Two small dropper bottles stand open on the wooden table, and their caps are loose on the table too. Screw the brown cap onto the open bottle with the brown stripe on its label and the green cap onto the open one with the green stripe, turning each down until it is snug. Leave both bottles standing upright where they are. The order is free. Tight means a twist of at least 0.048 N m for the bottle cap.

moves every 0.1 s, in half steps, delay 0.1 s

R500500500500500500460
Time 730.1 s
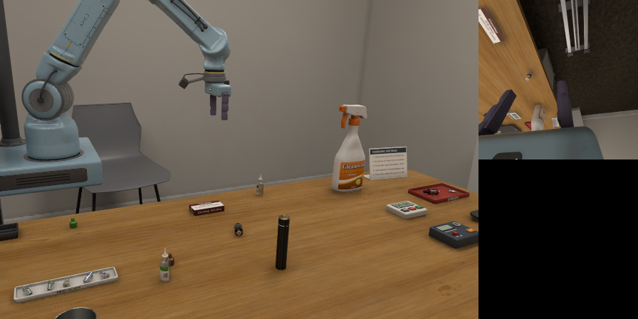C516 R482555555500600500456500590072e415458552

R493502492500500500460
R481508479500500500460
R459516456500500500467
R432526430
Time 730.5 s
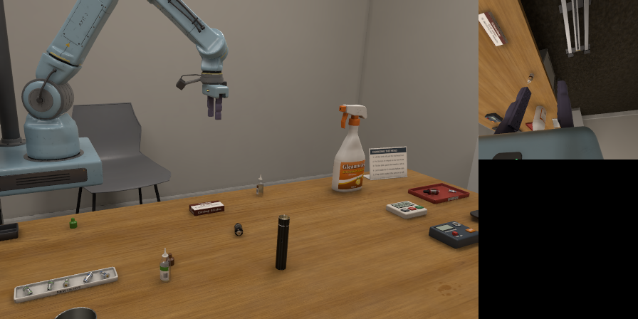C516 R477557551500600500456500590031e413457550

R417532412
R413534409
R414536411
R413536409
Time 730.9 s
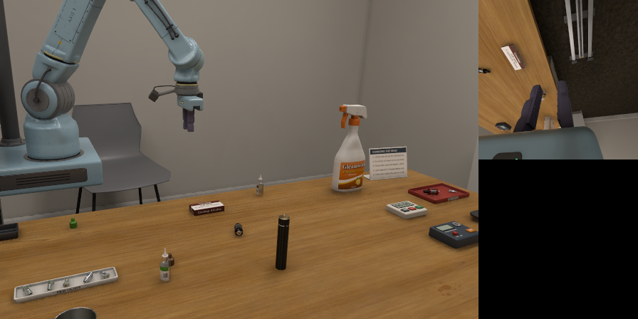C516 R459564531501600500456500590025e405453541

R413536409
R413538407
R413538409
R416540410
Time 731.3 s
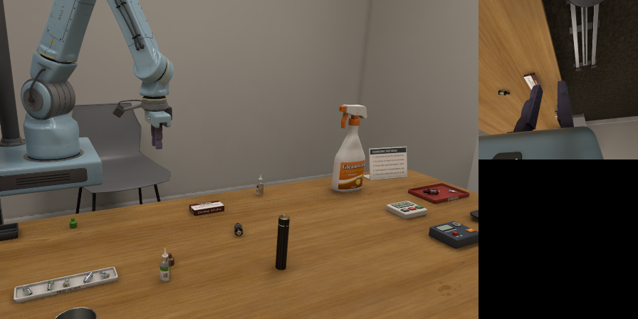C516 R440573511500600500456500590025e402453530

R416540410
R416542410
R413544409500498500500
R417546412
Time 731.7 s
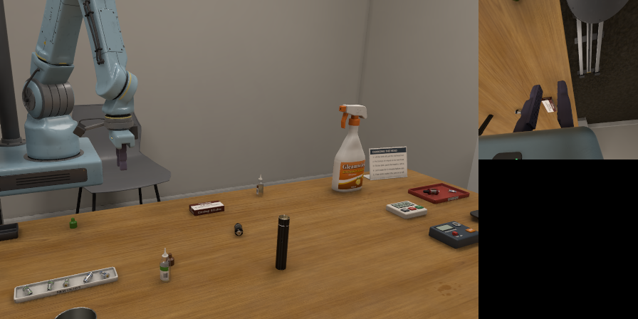C516 R422582491500600500455500589025e399456513

R417550414500500500500
R423554416
R438552434
R461542461
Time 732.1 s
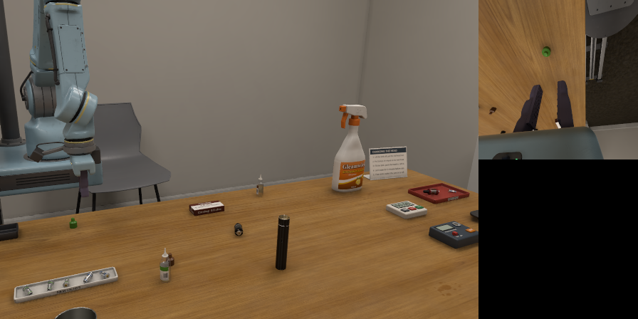C516 R406593474500600500455500589025e393464493

R483530483
R495520493
R501510497
hold
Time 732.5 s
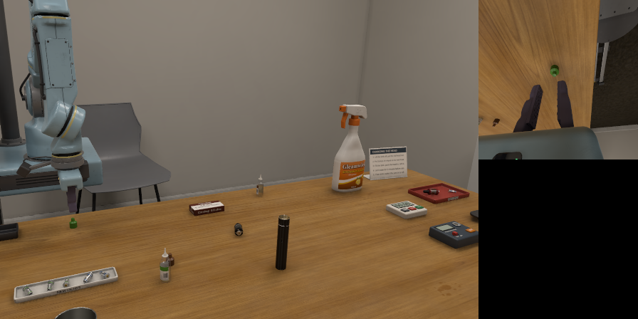C516 R404598472500600500455500589025e394468488

R501500502
hold
hold
R500502500
R497518503
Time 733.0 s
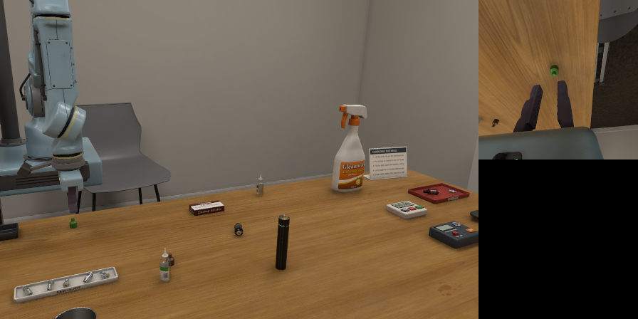C516 R404598472500600500455500589025e394468488

R494534507
R494542507
R497540503
R500530500
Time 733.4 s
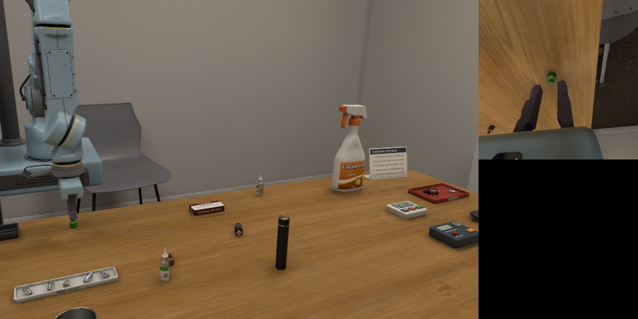C516 R403605473500600500455500589025e397475482

R500518500
R500508500
hold
hold
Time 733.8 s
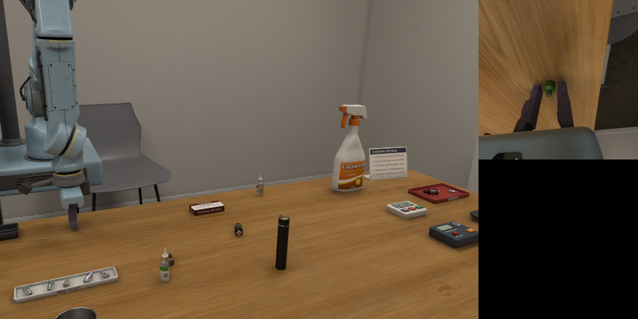C516 R403608473500600500455500589025e398477481

R500500500500500500474
hold
hold
hold
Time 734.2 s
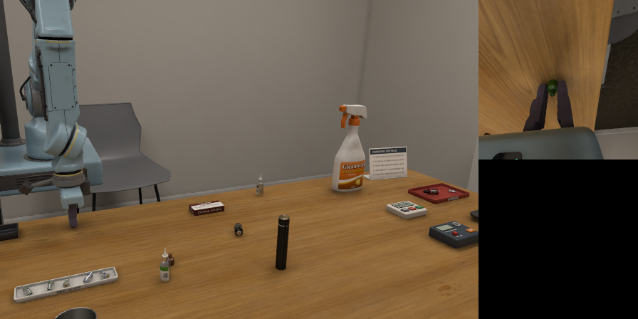C516 R403608473500600500455500589016e399477481

hold
hold
hold
hold
R503484497500492500500
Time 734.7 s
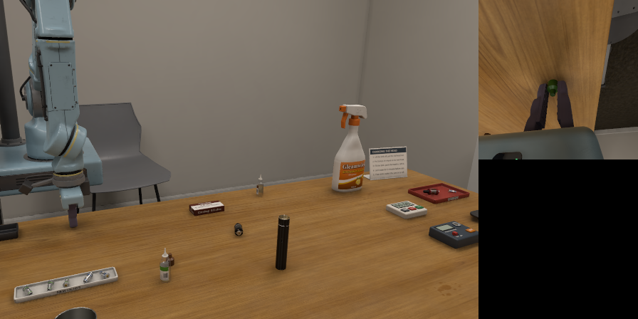C516 R403608473500600500455500589015e398477481

R510466492500482500500
R535450469500468500500
R564444443500454500500
R581446428500446500500
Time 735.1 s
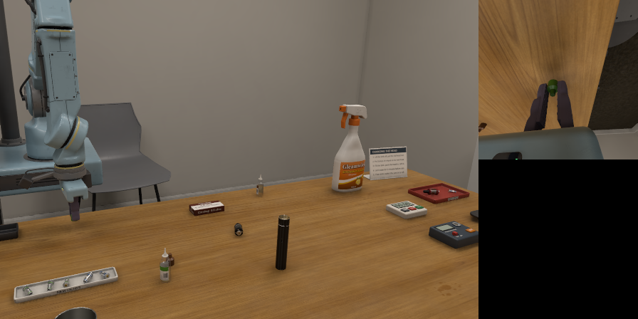C516 R408600468500600500440500580015e396470486

R590450422500442500500e499500498
R593460419500444500500e505514485
R599464417499442498500e510528475
R598470415501442497500
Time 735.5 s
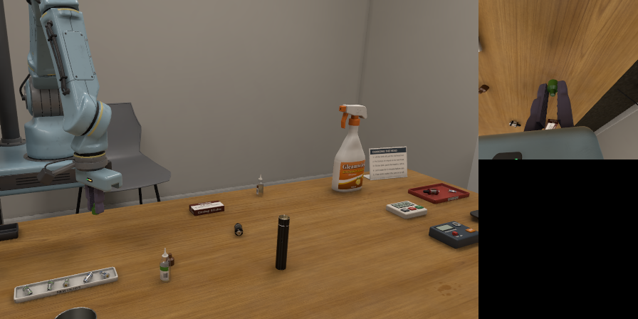C516 R428590452499600500412500548015e397473484

R597474417500442500500
R596482416500444500500
R599486417499444498500
R593496419499446498500
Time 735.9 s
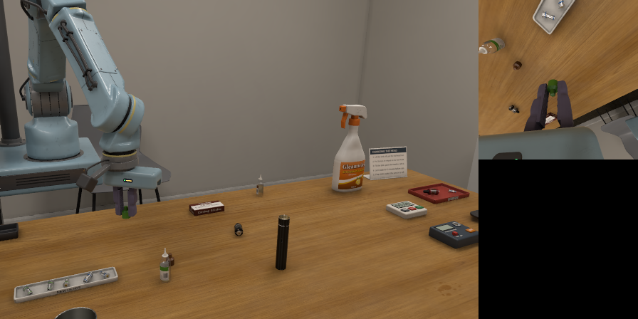C516 R449585434499600500400499507015e402486474

R583506427499452498500
R564514445499462498500
R543518462499472498500
R522516481497486499500
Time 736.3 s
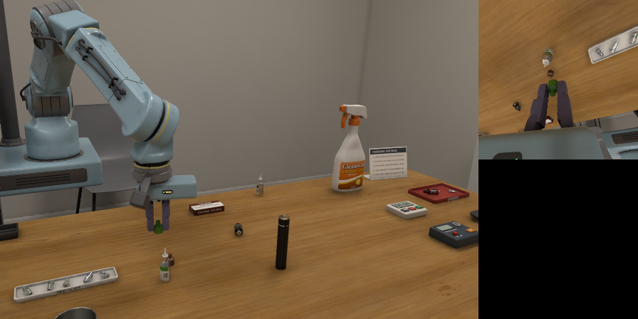C516 R465587420500600501403500474015e410502468

R510514492
R502508499
R500504500500500500500
hold
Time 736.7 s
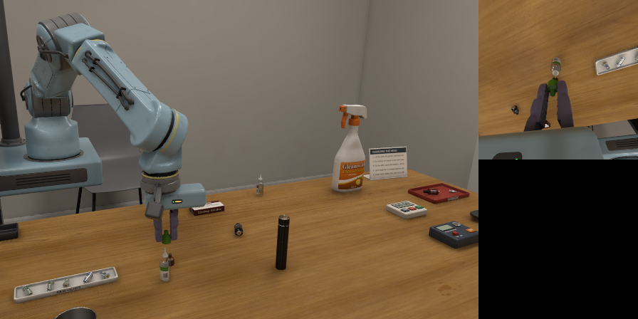C516 R467589419500600500404500470015e411505468

R500500500
hold
hold
R497510499
R496518495
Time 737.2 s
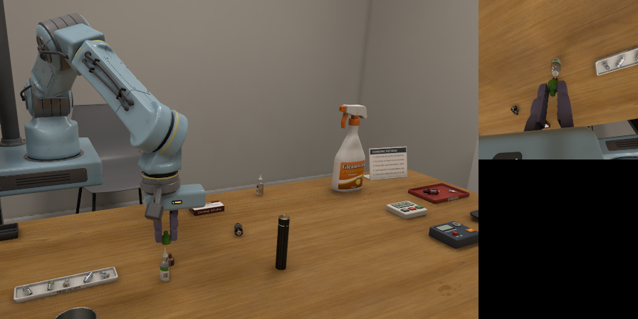C516 R467590419500600500405500470015e411505468

R496524495
R497524499
R500520500
R500514500
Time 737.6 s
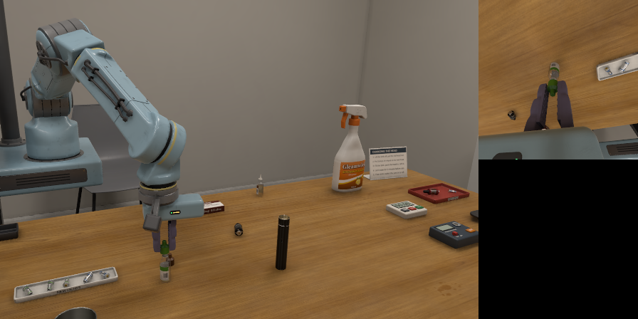C516 R466595418500600500405500470015e412508466

R500512500
R500510500
R500506500
hold
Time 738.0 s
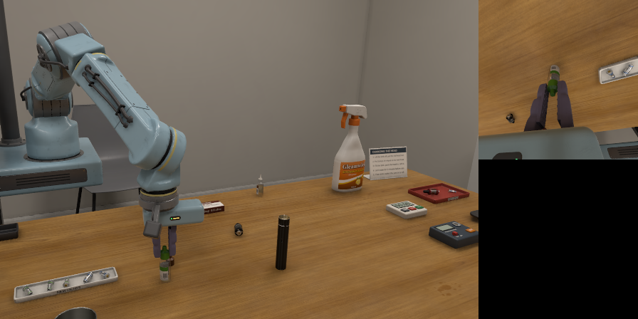C516 R466596418500600500405500470015e412509466

hold
R501506502500528500500
R500510504500558500500
R500512506501584502500
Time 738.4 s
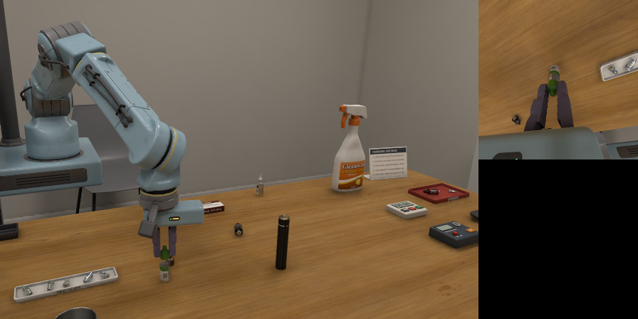C516 R466596418500600499400500491015e413508467

R500514506503600501500
R501514508501606502500
R503514507501610502500
R503514507501610502500
